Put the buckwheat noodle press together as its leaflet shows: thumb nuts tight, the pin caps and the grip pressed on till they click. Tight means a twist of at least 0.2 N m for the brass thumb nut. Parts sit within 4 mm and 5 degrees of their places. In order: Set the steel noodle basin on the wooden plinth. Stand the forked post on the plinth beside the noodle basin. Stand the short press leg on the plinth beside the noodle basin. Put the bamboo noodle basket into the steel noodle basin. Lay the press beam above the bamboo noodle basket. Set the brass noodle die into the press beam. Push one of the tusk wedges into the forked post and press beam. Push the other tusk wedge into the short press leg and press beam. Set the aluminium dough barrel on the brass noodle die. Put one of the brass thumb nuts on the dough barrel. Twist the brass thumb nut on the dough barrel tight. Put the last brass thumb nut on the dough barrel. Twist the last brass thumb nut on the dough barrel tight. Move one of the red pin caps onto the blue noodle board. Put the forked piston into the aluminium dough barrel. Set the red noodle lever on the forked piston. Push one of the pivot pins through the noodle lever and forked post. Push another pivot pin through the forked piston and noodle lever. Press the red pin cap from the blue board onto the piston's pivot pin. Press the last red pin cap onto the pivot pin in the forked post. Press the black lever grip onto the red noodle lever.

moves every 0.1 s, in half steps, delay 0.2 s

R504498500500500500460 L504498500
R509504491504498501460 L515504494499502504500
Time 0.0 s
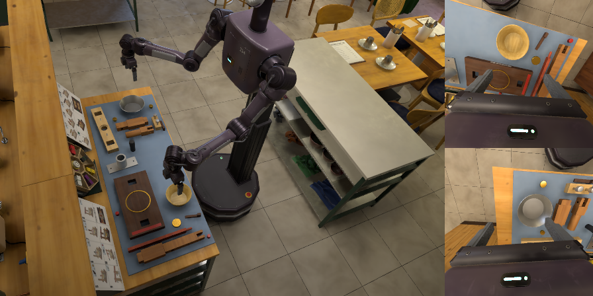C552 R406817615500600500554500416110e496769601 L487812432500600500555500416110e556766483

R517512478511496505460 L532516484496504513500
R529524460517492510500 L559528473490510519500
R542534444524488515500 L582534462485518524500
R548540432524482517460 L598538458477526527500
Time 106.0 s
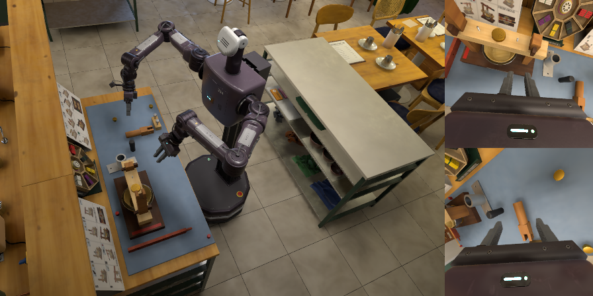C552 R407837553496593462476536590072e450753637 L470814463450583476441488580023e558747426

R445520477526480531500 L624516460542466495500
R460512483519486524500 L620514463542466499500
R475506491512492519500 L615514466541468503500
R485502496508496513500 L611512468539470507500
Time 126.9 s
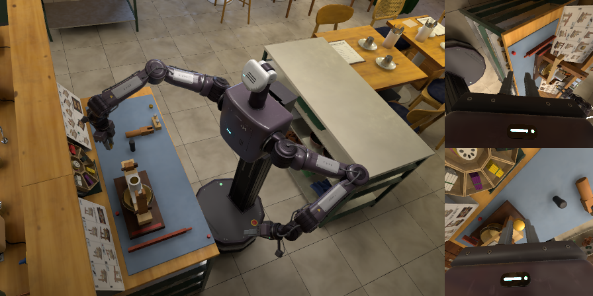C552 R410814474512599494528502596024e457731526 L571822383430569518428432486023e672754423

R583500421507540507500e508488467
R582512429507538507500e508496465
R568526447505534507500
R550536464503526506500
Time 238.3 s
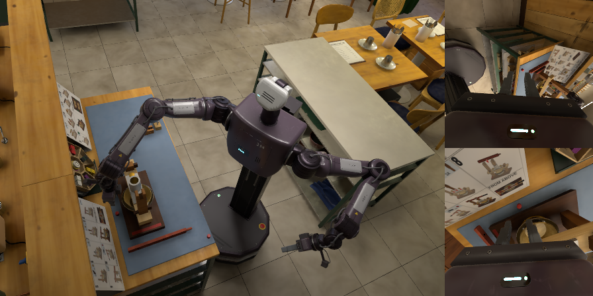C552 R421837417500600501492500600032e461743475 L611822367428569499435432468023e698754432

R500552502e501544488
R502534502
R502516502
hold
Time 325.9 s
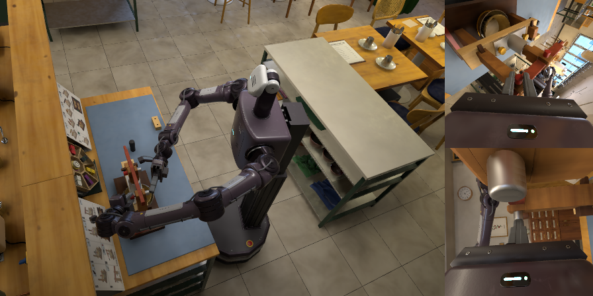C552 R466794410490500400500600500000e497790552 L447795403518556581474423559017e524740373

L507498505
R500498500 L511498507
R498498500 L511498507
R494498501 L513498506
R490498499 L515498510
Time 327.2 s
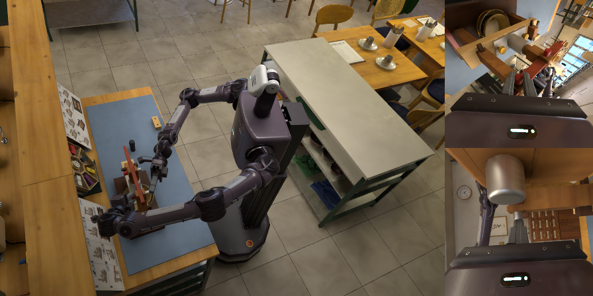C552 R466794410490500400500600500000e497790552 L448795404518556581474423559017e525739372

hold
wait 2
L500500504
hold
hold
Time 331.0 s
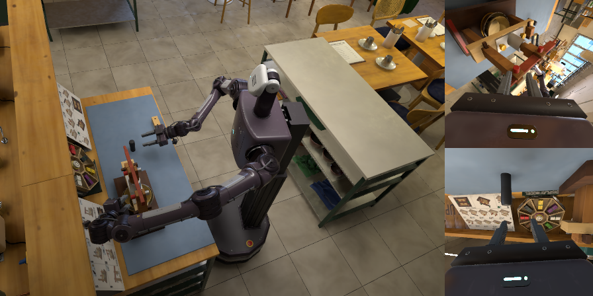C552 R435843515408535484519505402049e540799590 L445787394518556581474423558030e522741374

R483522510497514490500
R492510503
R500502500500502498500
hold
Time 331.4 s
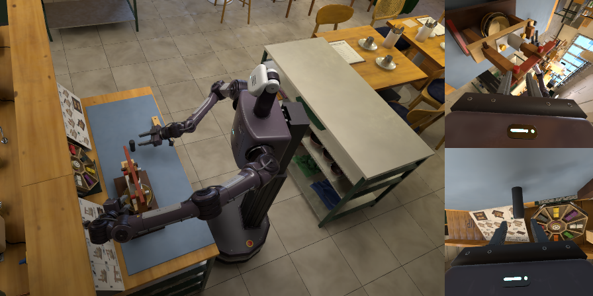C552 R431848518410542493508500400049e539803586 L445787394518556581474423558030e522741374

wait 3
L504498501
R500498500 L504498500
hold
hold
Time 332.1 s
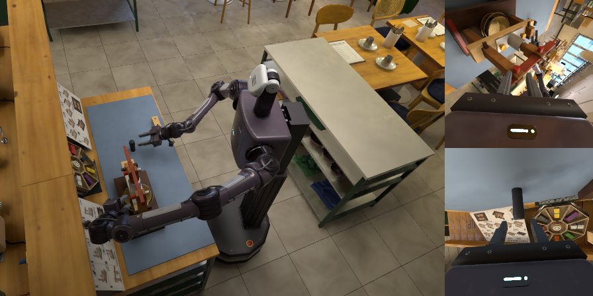C552 R431848518410543493507500400049e538803585 L445787394518556581474423558030e522742374

hold
R488514499
R472530499e481514478
R463538496
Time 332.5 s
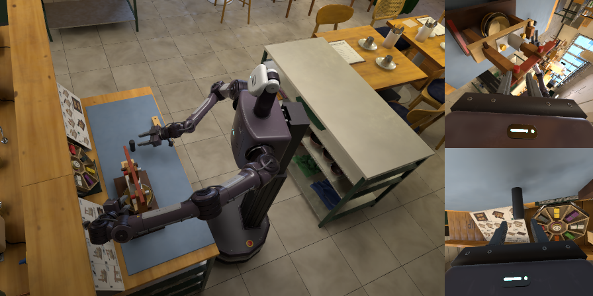C552 R429850518410543493507500400049e538804584 L445786394518556581474423558030e522742374

R461538497
R469532498
R482522500
R492510499
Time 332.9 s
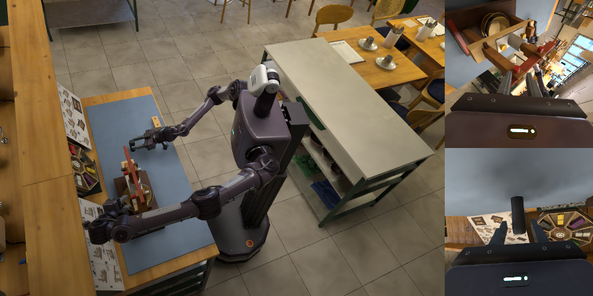C552 R421858517410543493507500400049e534808578 L445787394518556581474423558030e522742374

hold
R502498502
R502498502500500502460
R502498502500500502460
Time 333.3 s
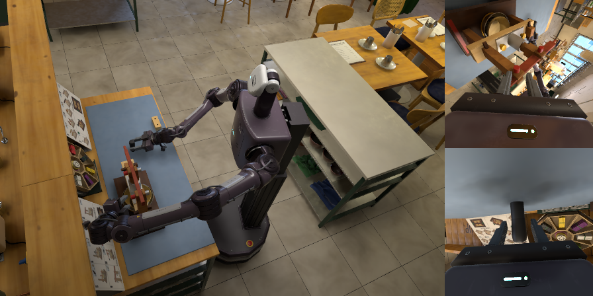C552 R420859517410543493508500400049e533808577 L445787394518556581474423558030e522742374

R502498500500500500460
hold
R502498500498500500463
hold
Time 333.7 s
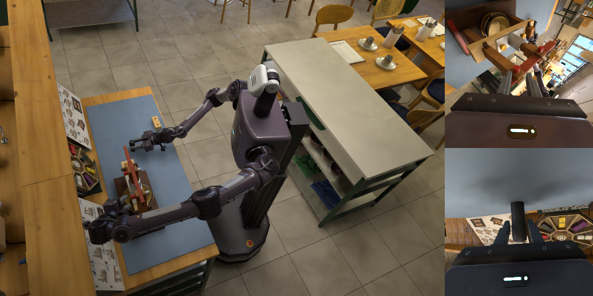C552 R420859517410542493508500400030e533808577 L445787394518556581474423558030e522742374

R502498502500500500500
hold
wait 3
R502476500 L516488496505504507470
R502452500494500501500 L529480488512508517500
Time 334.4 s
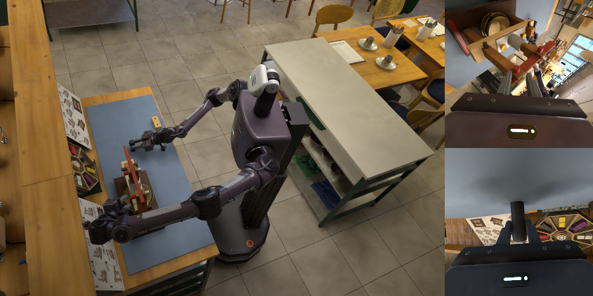C552 R420859517410542493508500400029e533808577 L445787394518556581474423558030e522742374

R501436496478498499500 L547474476519510526500
R502430486460496499500e508478529 L561476468526512533500
R501420474447494496500 L566494464529512541500
R497414462441492493500 L564518464530512545500
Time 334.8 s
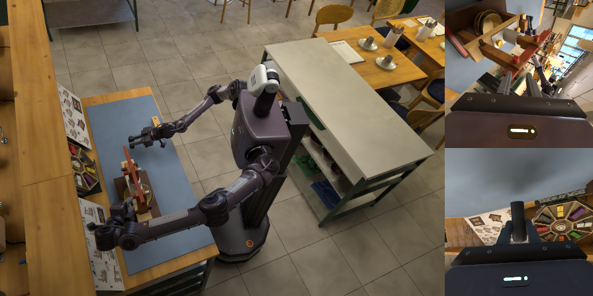C552 R420847515410541485509483402029e535804582 L454782389514547587493413548022e532741365

R496414454438492491500 L551538474526510545500
R496416452438492488500 L537550489524508543500
R496414452440490485500 L520544514519506538500
R498410450439490483500e480502488 L506530530514502531500
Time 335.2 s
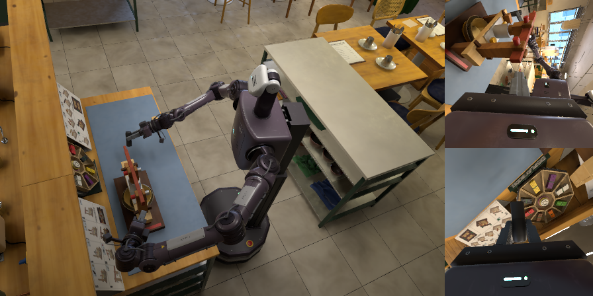C552 R419828505414535462511440421029e536803584 L465790383508532594528409529000e544750356

R498410452441488479500 L500514532511502521500
R500410450443486477500 L499504524506500513500
R502414447444486475500 L500500514503500508500
R505420445448488474500
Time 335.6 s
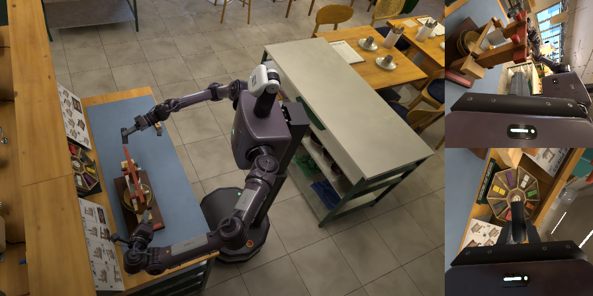C552 R418809494423526441504411455029e531804581 L465794389504526597545413521000e546754355

R511438444459488477500
R516460448467488480500
R517478460476492485500e485508476
R515492474485496490500
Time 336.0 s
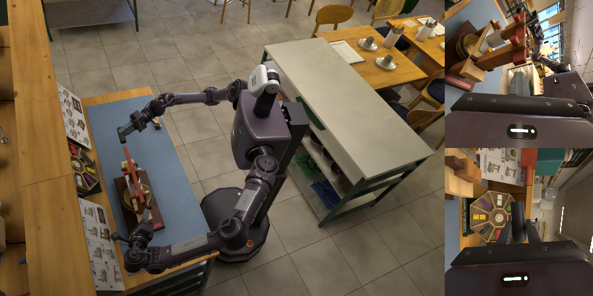C552 R420795481433517427489402486029e526807573 L465794389504525597546413520000e546755355

R509496489491498495500
hold
R502498502
hold
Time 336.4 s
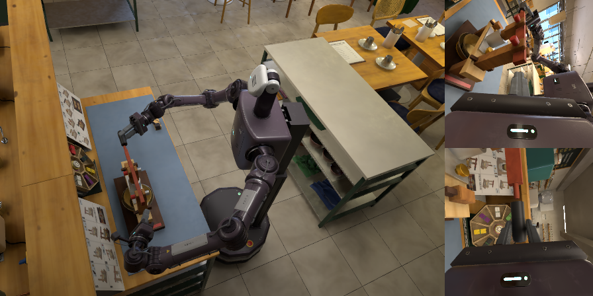C552 R422794477436515425484402494029e525808571 L465794389504525597545413521000e546755355

L501498506
R501498496500498500500 L498500516
R503498490 L495500527
R505498489 L494500531
R507498489 L495500529
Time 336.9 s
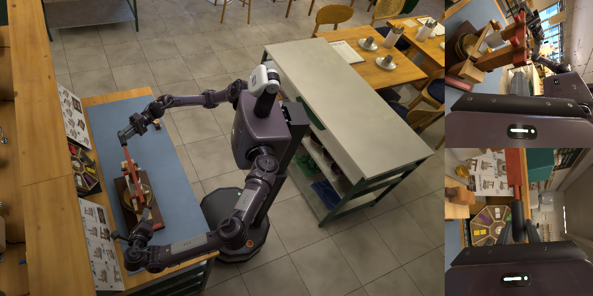C552 R422794476437515424484402493029e524808570 L464795392504525597545413521000e545754355

R510498487 L498500518
R512498482
R512500480
R512498482
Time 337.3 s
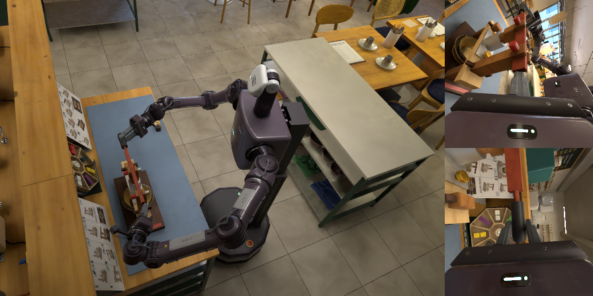C552 R423794472436516424484402493029e524809568 L463795395504525597546413521000e544754356

R507498491
hold
hold
hold
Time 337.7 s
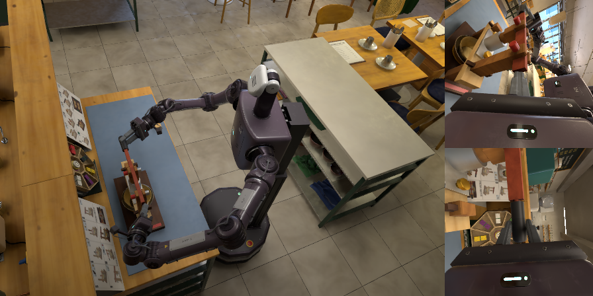C552 R424794470437516424484402493029e524810567 L463795395504525597545413520000e544754356

hold
hold
R502498504
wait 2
R506498497 L502496504
R509498491 L501496506
R511498491 L501498508
R511498493 L499498510
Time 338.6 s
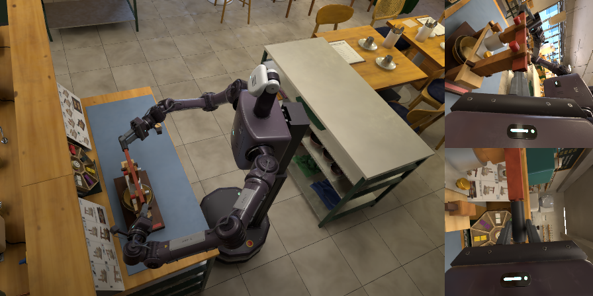C552 R425794469437516424484402493029e524810567 L463795395504525597545413521000e544753356

R514500486 L498498516
R516498480 L495498523
hold
hold
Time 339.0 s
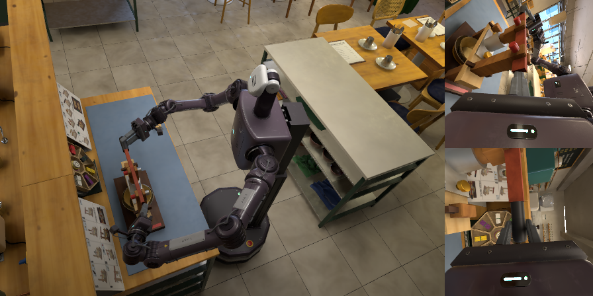C552 R425794469435516426484402493029e525811566 L462795395504525597545413521000e544753356

R509500491 L499498512
R506500501 L504498503
R502498504500496500500 L506498503
hold
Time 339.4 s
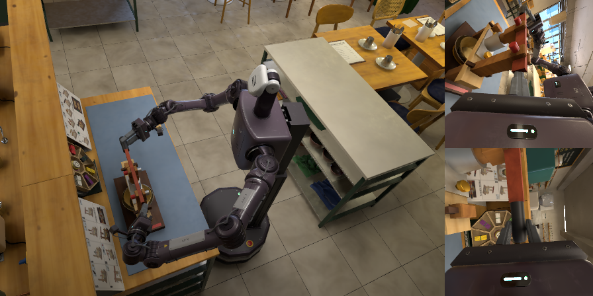C552 R425794469435516425484402494029e525811567 L462795395504525597545413521000e544754356

L502498502
L502498502
R502498502500500502512
hold
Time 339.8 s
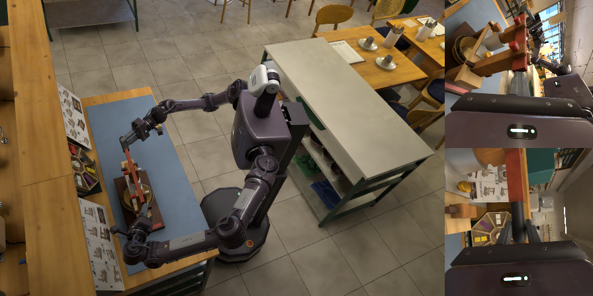C552 R425794469436516425484402493029e525811567 L463795395504525597545413520000e544754356

hold
hold
hold
R502500504
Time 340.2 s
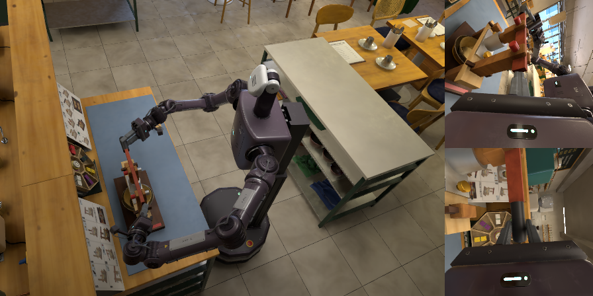C552 R425794469436515425484401493041e525811567 L463795395504525597545413521000e544754356

R505498505 L504498500
R517492520 L508496483
R531484538 L515494462
R542478549e528484547 L523490443
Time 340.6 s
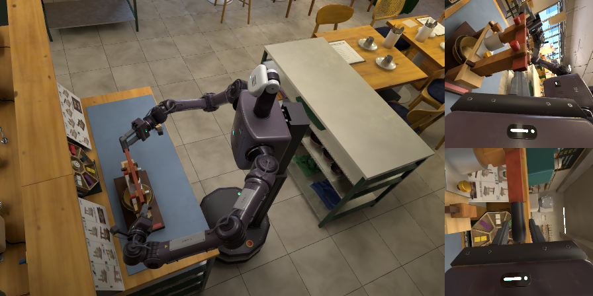C552 R427793470436515425485401493041e526811568 L463795393504525597545413521000e545754356

R547474555 L526484432
R547470571 L531474424
R547466583 L535466423
R539462584 L531468442
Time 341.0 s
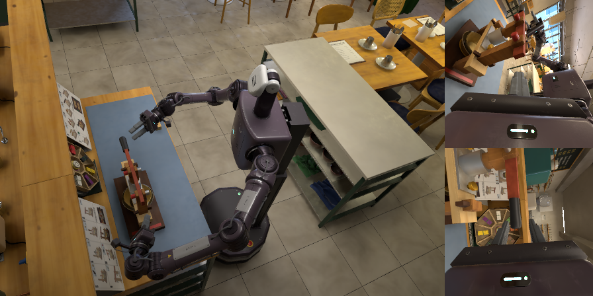C552 R436788483436515425485401493041e535806581 L468792378504525597545413521000e548756354

R527466575 L522478465
R517474558 L510488485
R511482541 L504496498
R505490522
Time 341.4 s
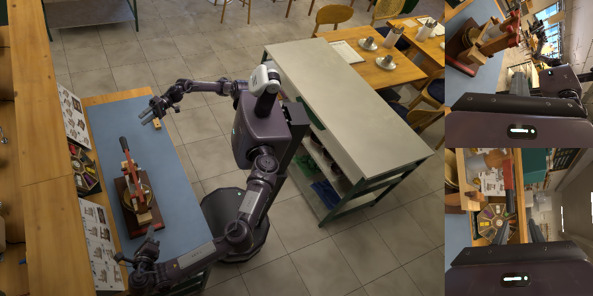C552 R443781498436515425485401493041e545799591 L473787368504525597546413521000e551756353

hold
hold
L504498501500500500540
L504498501500500500540
L502498504498500500540
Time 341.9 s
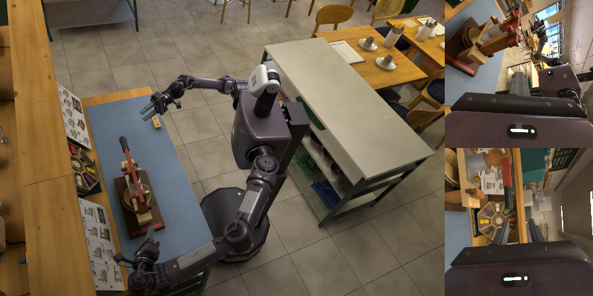C552 R443780501436515425484401493041e546798592 L473787368504525597545413521000e551756353

L502498504498500500540
L502498504500500500527
L502498502
hold
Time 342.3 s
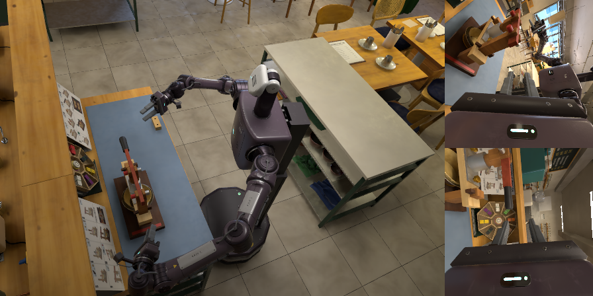C552 R443780501436515425484401493041e546798592 L473787368504526597545413521036e551755353

hold
hold
hold
hold
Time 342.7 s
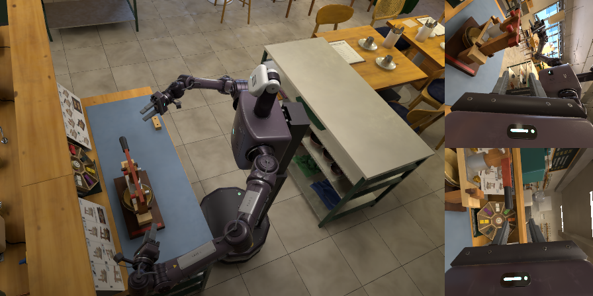C552 R443780501436515425484401493041e546798592 L473787368504525597545413521042e551756353

hold
hold
hold
hold
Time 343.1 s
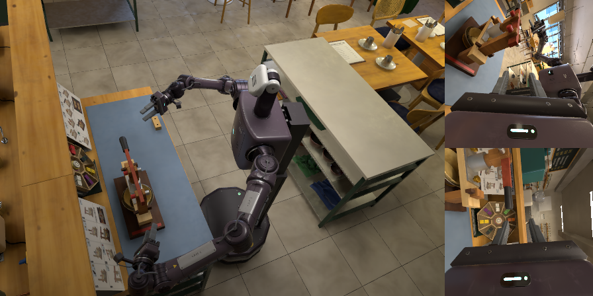C552 R443780501436515425484401493041e546798592 L473787368504525597545413521042e551756353

done
